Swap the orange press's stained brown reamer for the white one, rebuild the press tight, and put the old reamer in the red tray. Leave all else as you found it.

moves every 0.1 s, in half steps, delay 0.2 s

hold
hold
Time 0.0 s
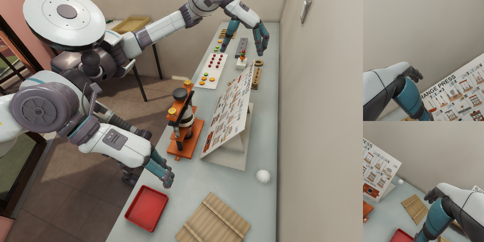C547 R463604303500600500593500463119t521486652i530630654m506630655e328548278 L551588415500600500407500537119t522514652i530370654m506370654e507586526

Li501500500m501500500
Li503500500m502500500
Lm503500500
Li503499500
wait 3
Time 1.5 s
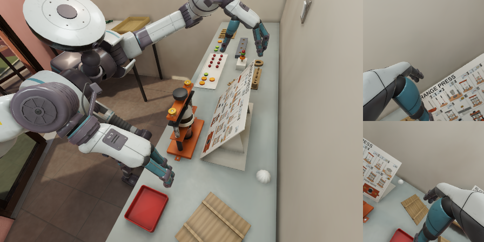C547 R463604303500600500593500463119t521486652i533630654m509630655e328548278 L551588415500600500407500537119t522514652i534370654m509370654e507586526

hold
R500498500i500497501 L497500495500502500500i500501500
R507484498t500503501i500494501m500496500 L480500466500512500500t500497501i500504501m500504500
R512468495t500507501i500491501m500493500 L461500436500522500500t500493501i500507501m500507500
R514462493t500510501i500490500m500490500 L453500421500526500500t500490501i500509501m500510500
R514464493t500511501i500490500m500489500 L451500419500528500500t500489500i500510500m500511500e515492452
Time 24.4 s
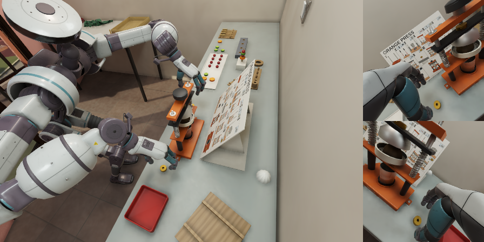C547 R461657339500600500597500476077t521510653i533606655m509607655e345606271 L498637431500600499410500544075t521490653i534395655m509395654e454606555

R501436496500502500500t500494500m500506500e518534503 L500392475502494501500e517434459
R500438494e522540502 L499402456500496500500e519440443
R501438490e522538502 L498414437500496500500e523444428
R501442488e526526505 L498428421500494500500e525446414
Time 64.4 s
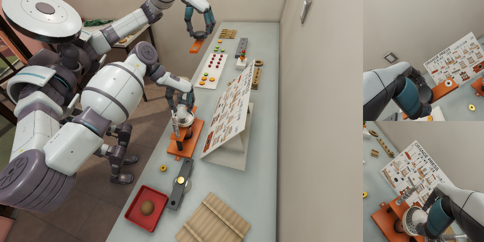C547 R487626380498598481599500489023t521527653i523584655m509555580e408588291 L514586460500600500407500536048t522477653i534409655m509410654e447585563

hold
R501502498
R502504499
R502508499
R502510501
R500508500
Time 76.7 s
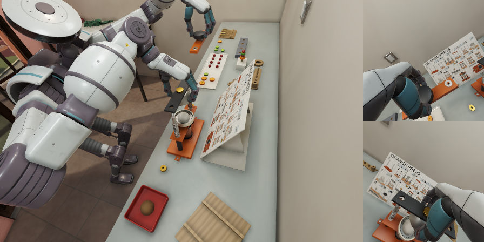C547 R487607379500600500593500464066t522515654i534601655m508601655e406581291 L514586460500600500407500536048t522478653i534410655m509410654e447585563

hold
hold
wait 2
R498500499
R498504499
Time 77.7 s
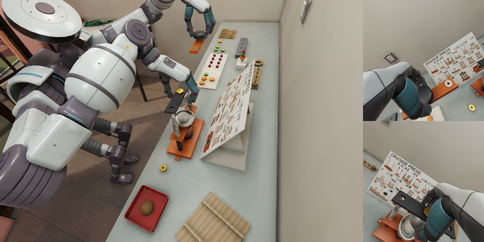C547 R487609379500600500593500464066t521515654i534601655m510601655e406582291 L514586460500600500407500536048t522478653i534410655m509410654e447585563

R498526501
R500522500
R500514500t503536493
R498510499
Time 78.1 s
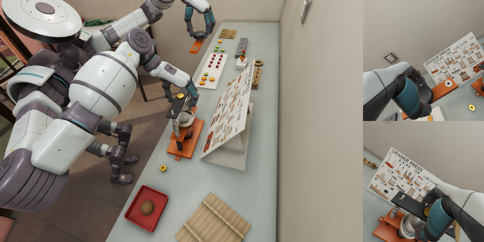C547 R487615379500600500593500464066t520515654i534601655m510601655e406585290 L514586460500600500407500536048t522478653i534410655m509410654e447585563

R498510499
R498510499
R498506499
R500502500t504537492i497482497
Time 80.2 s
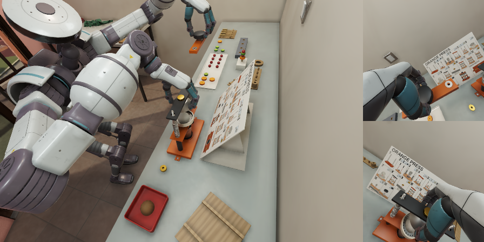C547 R487616379500600499593499464066t522515653i534601655m510601655e406585291 L514586460500600500407500536048t521477653i533410655m509409654e447585563

R500502500
R500502500
R499502502
R499500502
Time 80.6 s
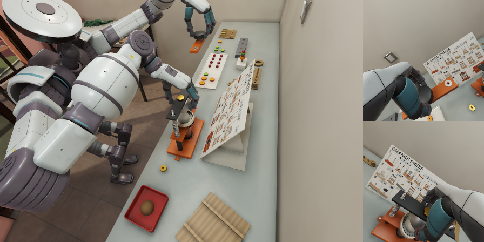C547 R487616379500600498593500464066t522515653i534601655m510601655e406585291 L514586460500600500407500536048t521477653i533409654m509410654e447585563

R498500501
R496500501
R496500499
R499500498
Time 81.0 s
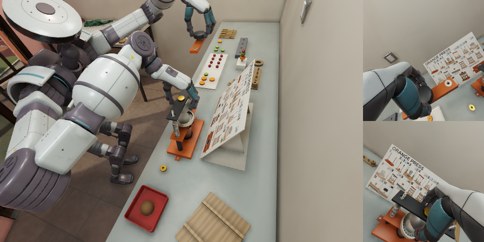C547 R487617379500600498593500464066t522515653i534601655m510601655e406585291 L514586460500600500407500536048t521477653i533409654m509410654e447585563

R499500498
R501500498
R502500499
R502500501
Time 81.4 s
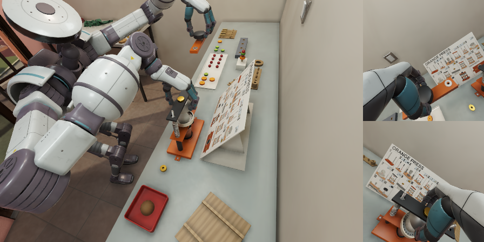C547 R487618379500600498593500464066t522515653i534601655m510601655e406586290 L514586460500600500407500536048t521477653i533409654m509410654e447585563

R499500502
R499500504
hold
R498500499
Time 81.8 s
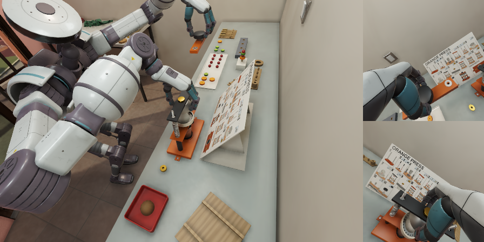C547 R487618379500600498593500464066t522515653i534601655m510601655e406586291 L514586460500600500407500536048t521477653i533409654m509410654e447585563

hold
R498498499
hold
hold
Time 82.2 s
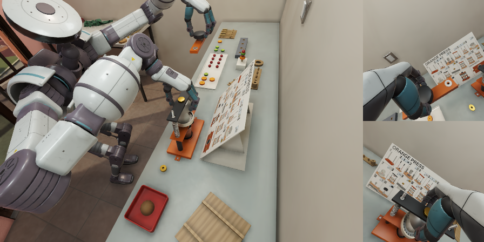C547 R487618379500600498593500464066t522515653i534601655m510601655e406586291 L514586460500600500407500536048t521477653i533409654m509410654e447585563

hold
R498508499
R498516499
R498522499
R500520500
R500518500
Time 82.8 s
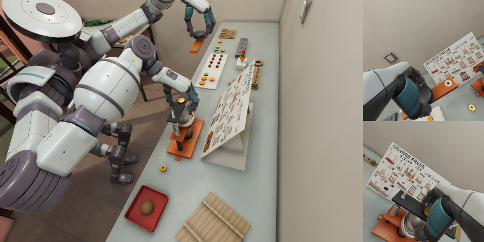C547 R487621379500600498593499464066t522515653i534601655m510601655e406587290 L514586460500600500407500536048t521477653i533409654m509410654e447585563

R498512499
R498508499e499498502
R500506500e498496499
hold
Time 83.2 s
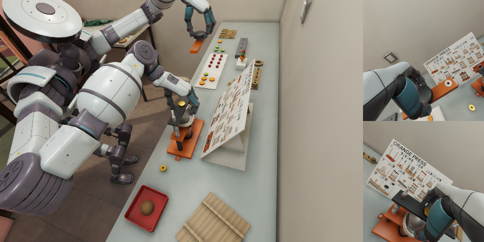C547 R487625379500600498593500464066t522515653i534601655m510601655e406589290 L514586460500600500407500536048t521477653i533409654m509410654e447586563

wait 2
R498498499t501519498i499491499m499490498
Rt500501500i500499500m500499500
Rt500499500i500501500m500501500
hold
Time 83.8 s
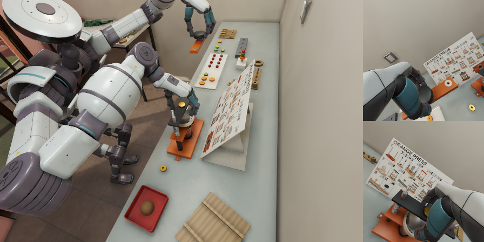C547 R487625379500600498593500464067t522514653i534601655m509601655e406588290 L514586460500600500407500536048t521477653i533409654m509410654e447586563

Rt500501500i500501500m500501500
R500498500t500499500i500501500m500501500
R500496500t500496500i500505500m500505500
R498494499t500492500i500509500m500509500 L499496498
R498484499t500491500i500510500m500510500 L495496488
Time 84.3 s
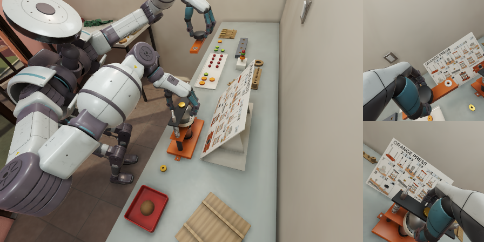C547 R487625379500600498593499464072t522512653i534604655m509603655e406588290 L514586460500600500407500536048t521477653i533409654m509410654e447586563

R500470500t500491500i500510500m500510500 L490496475
R500460500 L485498457
R500454500i500503500m500503500 L482498443
R500438500502500501500i499500500e502472507 L477498430e521482454
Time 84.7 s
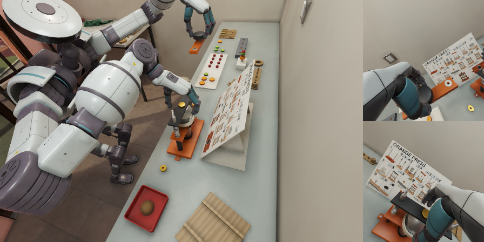C547 R487620379500600498593499464093t522502653i534616655m509615655e406586290 L512586457500600500407500536048t521477653i533409654m509410654e449585559

R496418499e498464506 L474496419e525478447
R485408488502500499500i500499500e487466501 L470494411e529478439
R468414471502498499500e468474487 L469496407e526484432
R451436452502490501500 L468498404e527484431
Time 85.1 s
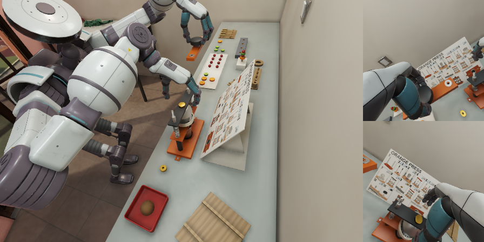C547 R487606379500600499593500464097t522500653i533617655m509617655e405580291 L508586441500600500407500536048t521477653i533409654m509410654e455581548

R434464437500484500500 L468498404e524478426
R426486429500482500500 L468496404t501471493i499515497m500512497e522480425
R422496427500482500500 L469496405e519478420
R423504430500482500500 L469496407e514476423
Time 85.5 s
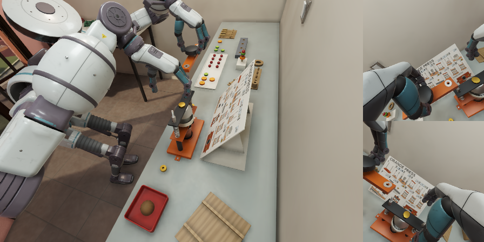C547 R475594368500600500596499472096t522500653i534616655m509617655e388581282 L501586420500600500407500536048t521477653i533409654m509410654e460577532

R423514432501482502500 L470498411
R424522436501482502500 L474494421
R422534444500482500500 L477496432
R426546453500482500500 L480498443
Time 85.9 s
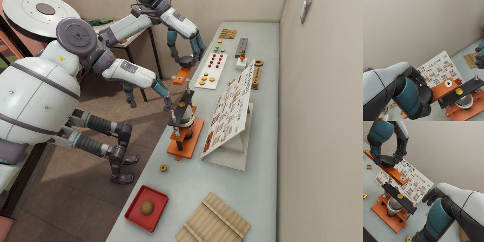C547 R459596353500600500599500486096t522500653i534616655m509617655e364592273 L495586400500600500407500536048t520477653i534409654m509409654e463573516

R434552462499484502500 L484498452
R449542472501488502500 L486500459e501492465
R466530481502492501500 L489500464e501492467
R482516491 L491502471e499490473
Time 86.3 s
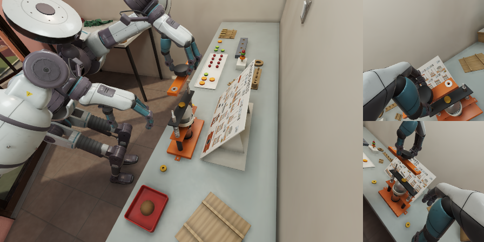C547 R444606343501600499600499498096t522500653i534616655m509617655e340601271 L491586388500600500407500536048t520477653i534409654m509409654e464572505

R493506496499498502500 L490506475t503471493m500513496
R500500500 L493506480
L496508482
L495510486
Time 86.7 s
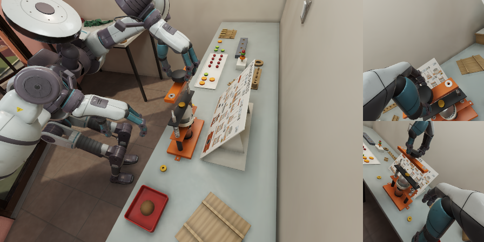C547 R440609341500600500600500502096t522500653i534616655m509617655e336602271 L489588381500600500407500536048t520477653i534409654m509409654e464571500

L496510493
L497510497
L500510500
L500512500
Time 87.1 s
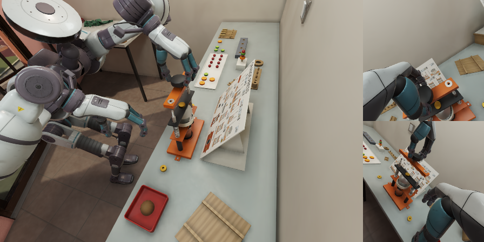C547 R440609341500600500600500502096t522500653i534616655m509617655e336602271 L488590379500600500407500536048t521477653i534409654m509409654e464572499

L499510502
L499510502
L500508500t504471493
L498504499
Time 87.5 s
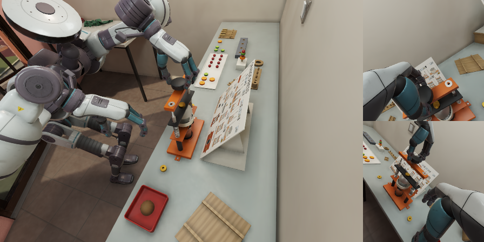C547 R440609341500600500600500502096t522500653i534616655m509617655e336602271 L488593379500600500407500536048t521477653i534409654m509409654e465574499

L498500499
hold
hold
hold
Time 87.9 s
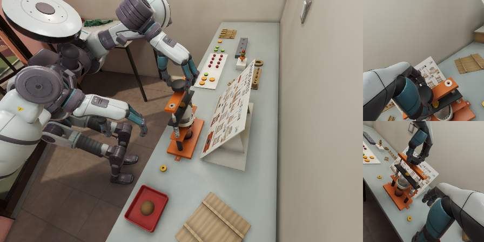C547 R440609341500600500600500502096t522500653i534616655m509617655e336602271 L488595379500600500407500536048t522477653i534409654m509409654e465575499

L500498500501500502500
L498502499
L498506499
L498508501
L499506502
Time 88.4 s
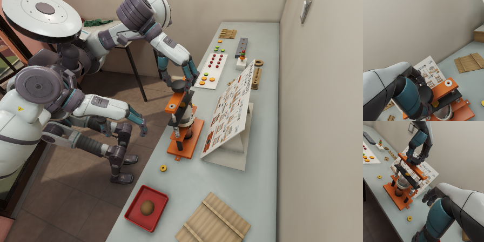C547 R440609341500600500600500502096t522500653i534616655m509617655e336602271 L488596379499600501407499536048t522477653i534409654m509409654e465575499

L500502500
L500502500
L500502500
L500504500
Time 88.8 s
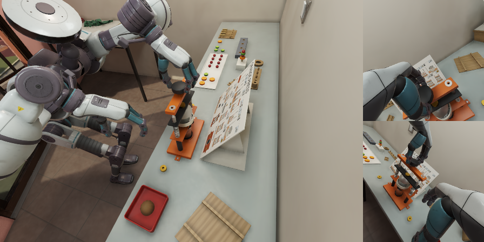C547 R440609341500600500600500502096t522500653i534616655m509617655e336602271 L488597379499600501407499536048t522477653i534409654m509409654e466576499

L498504499
L498502499
hold
hold
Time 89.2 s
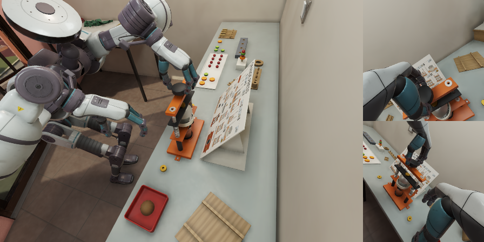C547 R440609341500600500600500502096t522500653i534616655m509617655e336602271 L488599379499600501407499536048t522477653i534409654m509409654e466577499

hold
L498500501
L495506503e499498502
L496510501e499498502
L498510501
L498512501
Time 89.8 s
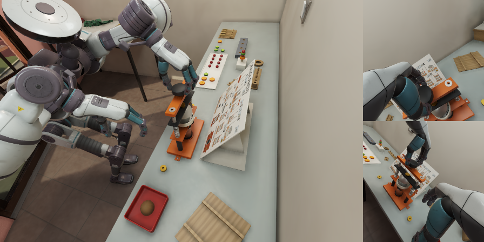C547 R440609341500600500600500502096t522500653i534616655m509617655e336602271 L487600379499600501407499536048t522477653i534409654m509409654e466577500

L498512501
L500512500
L502510499
L502508499
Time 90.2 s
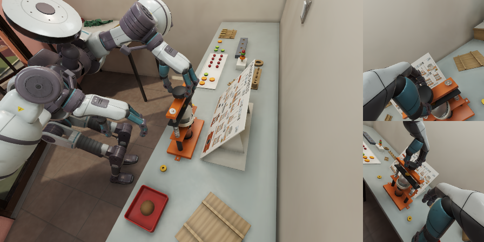C547 R440609341500600500600500502096t522500653i534616655m509617655e336602271 L487603379499600500407499536048t522477653i534409655m509409654e466579500

L500504500
hold
hold
R504506499t500501500i500499500m500499500 L500502500t502478495i498512498m500510497
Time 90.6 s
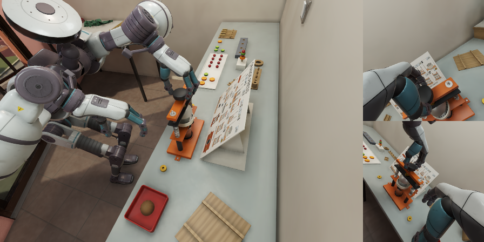C547 R440609341500600500600500502096t522500653i534616655m509617655e336602271 L488605379499600501407499536048t522477653i534409655m509409654e466580500

R507510498500502500500t500505500i500495500m500496500 L500500500t501492499i499504499m500503499
R509512498t500508500i500492500m500492500 Lt500501500i500499500m500499500
R510512501500502500500t499510500i500490500m500490500 L500498500
R511514499t499511500i500489500m500489500 L500486500i500499500m500499500
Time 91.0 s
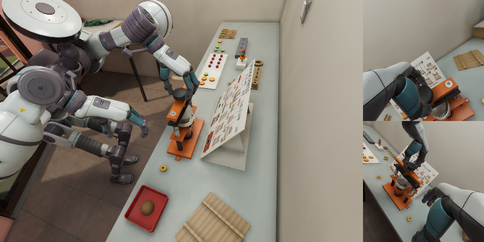C547 R442610341500600500600500501088t522504653i534612655m509613655e336602271 L488605379499600501407499536050t522478653i534408655m509408654e466580500

R511516499501502498500t500511500i500489500m500489499 L500474500t500501500m500499500
R515518498501504498500t500510500i500489500m500489499 L501460504i500499500
R519524497500504500500t500509500i500495500m500494500 L504456516499500498500t500499500
R526530497500504500500t500502500i500495500m500495500 L517464546e494486544
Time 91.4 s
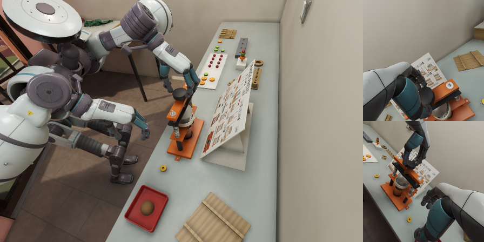C547 R444614341500600500600500499062t522516653i534598655m509599654e337602271 L488600379499600501407499536053t522480653i534407655m509407654e466578500

R530536498500506500500t500502500m500496500 L531478577500502500500t500498500e494494571
R532540498500506500500t500498500i500499500m500499500 L536494597500504500500e493510587
R532542498498506499500t500508499i499496499m500496499e504502499 L533510602500504500500e491526595
R530544496498506499500t500501500i500499500m500499500e515504500 L523524599500504500500i499500500e489534596
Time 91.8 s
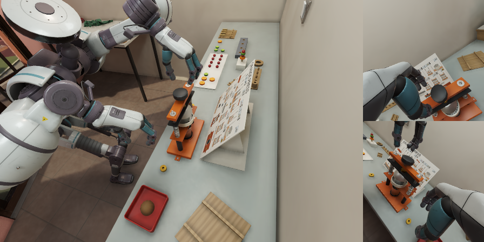C547 R451622340500600500600500495054t521520653i534594655m509594654e339602271 L493594393500600500407500538052t522479653i534406655m509407654e464577513

R528546495500506500500t500503500i500498500m500498500e512504501 L515532597499504502500e484538597
R526548497501506498500t500499500i500501500m500501500e511504499 L510544594499504502500e481542594
R521548497499508498500 L507552591502504501500e476542589
R517550498498508499500i500501500m500501500e508504500 L504568580502504501500t499499500e476552583
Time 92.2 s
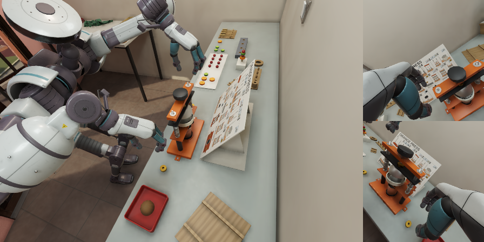C547 R457632339500600500600500490049t521523653i534592655m509593654e342603271 L497601415500600499409501541051t522478653i533406655m509407654e461585535

R515552498500506500500 L501580565500504500500e477558570
R511556497500506500500 L502598548501504502500e478558558
R509552496501506498500 L502598530499504502500
R502554499500506500500 L500602515500504500500
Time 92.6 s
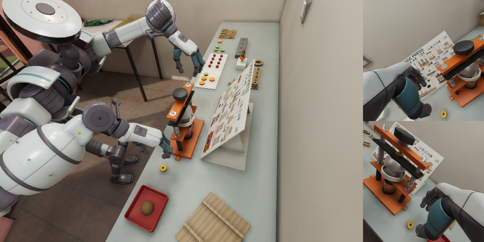C547 R460643339500600500599500485050t521523653i534593654m509594654e344603271 L498619429500600500410500543051t521478653i533406655m509407654e456597551

R499554498498506499500 L498608506502504501500
R501550498498506499500 L500606500500504500500e492554514
R500546500500506500500 L500606500500504500500e490552514
R500540500 L500602500500504500500e489554511
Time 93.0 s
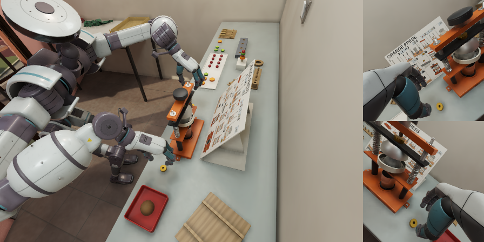C547 R461654338500600500598500481050t521523653i534593655m509594654e344604271 L497641431500600500411500546051t521477653i533406655m509407654e453610555

R500532500501504498500 L500592500e489548510
R500526500 L499572502500502500500e492536508
R500516500500502500500 L500548500
R500508500 L500524500
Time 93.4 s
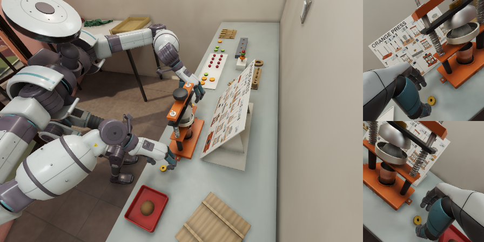C547 R461662338500600500598500478050t521523653i534593655m509594654e344605271 L497661431500600500412500548051t521477653i533406655m509407654e451620557

R500504500
hold
L498500499
hold
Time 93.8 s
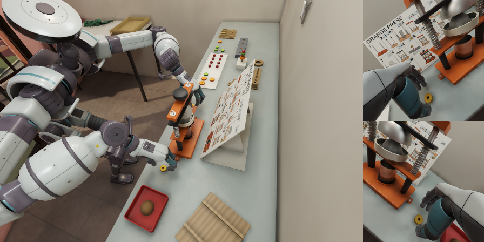C547 R461663338500600500597500477050t521523653i534593655m509594654e345605271 L497664431500600500412500548051t521477653i533406655m509407654e451622557

hold
hold
R498512499 L500512500
R498526499 L500524500
R498530501 L498530499
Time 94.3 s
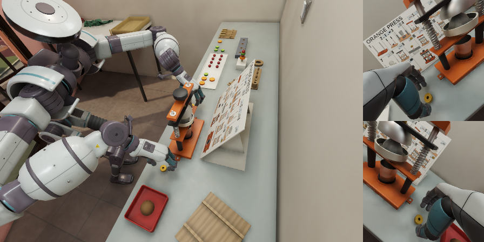C547 R461664338500600500597500477050t521523653i534593655m509594654e345605271 L497665431500600500412500548051t521477653i533406655m509407654e451622557

R499526502 L501526498
R500520500 L500520500
R500512500 L500512500
R500504500 L500506500
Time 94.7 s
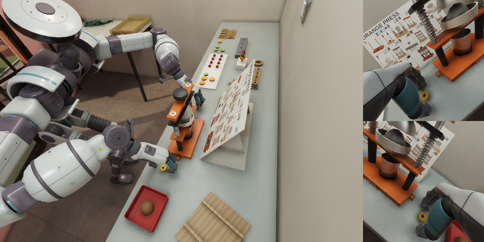C547 R461669339500600500597500477050t521523653i534593655m509594654e345606271 L497671431500600500412500548051t521477653i533406655m509407654e450626557

hold
Lt501500500
Li501501500
Rt500501500i500499500m500499500 Lt501498500i501502500m500502500
Rt500505500i500495500m500495500 Lt500495500i500505500m500505500
Li500505500
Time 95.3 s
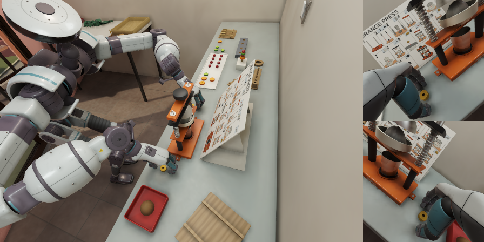C547 R461670339500600500597500477050t521523653i534593655m509593654e345606271 L497671431500600500412500548050t521477653i534407655m509407654e450626557

Ri500495500m500495500 Lt500495500i500505500m500505500
Rt500504500i500495500m500495500 Lt500495500i500505500m500505500
Ri500495500m500495500 Li500505500m500505500
Rt500503500i500495500m500495500 Lt500495500i500505500m500505500
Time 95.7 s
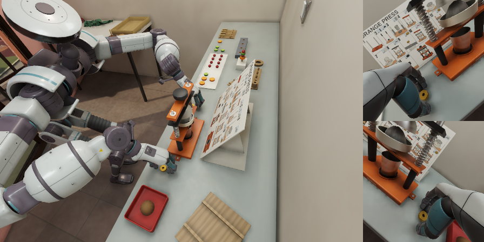C547 R460670339500600500597500477039t522528653i534587655m509587654e345606271 L497671431499600500412499548041t521474653i534413655m509413654e450626557

Rt500504500i500495500m500495500 Lt500494500i500505500m500505500
Rt500504500i500495500m500495500 Lt500494500i500505500m500505500
Rt500504500i500495500m500495500 Lt500493500i500505500m500505500
Rt500504500i500495500m500495500 Lt500493500i500505500m500505500
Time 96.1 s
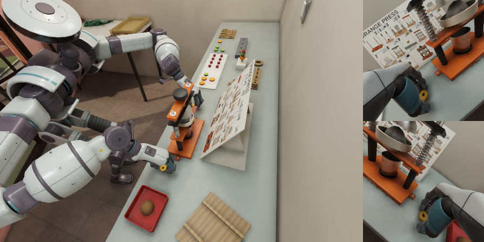C547 R460670339500600500597500477029t522532653i534581655m509581654e345606271 L497671431499600500412499548031t521470654i534419655m509420654e450626557

Rt500504500i500495500m500495500 Lt500493499i500505500m500505500
Rt499500500i500495500m499500500 Lt500492499i500506500m500505500
Rt500503499i500499499m500499499 Lt501495499i500501500m500501500
R500502500t500508498i499498499m500497498 Lt501490498i499503499m500503499
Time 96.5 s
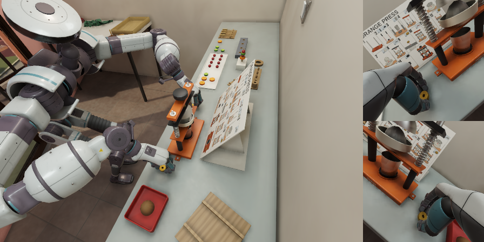C547 R461670339500600500597500477022t522534654i534576655m509577655e345606271 L497671431499600500412499548022t521466654i534424655m509424655e450626557

Rt501513497i499497498m500495498 L500504500t501485496i499505498m500505497
Rt501509498m500496499 Lt502484496i499506498
R502498501 L500502500t502484496i499508498m499507497
R502494501t501508498i499495499m500495499 L500496500
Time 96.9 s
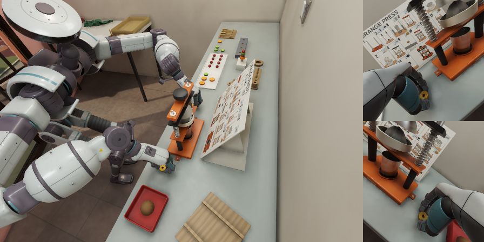C547 R460670339500600500597500477021t522536653i533576654m509577654e345606271 L497671431500600500412499548020t521465653i534424655m509424655e450626557

R500480500 L500482500498502499500e501484502
R500462500500498500500t501509498 L500460500
R500438500 L500434500500504500500
R500418500500496500500t501510498m499495498 L500414500
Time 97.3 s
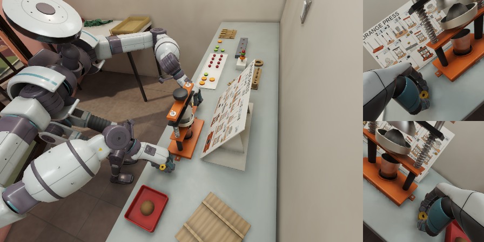C547 R461666339500600500598500478021t522536653i533576654m509577655e344606271 L497667431500600500413500549019t522464653i534424655m508425654e450623558

R500404500500494500500t501512497i499494498 L500402500500506500500e507446496
R500400500500494500500m499494497 L501394498500506500500e507440496
R504396501500494500500 L501392496500506500500e511442490
R507396504499494502500 L501396490500506500500t500486496e513446483
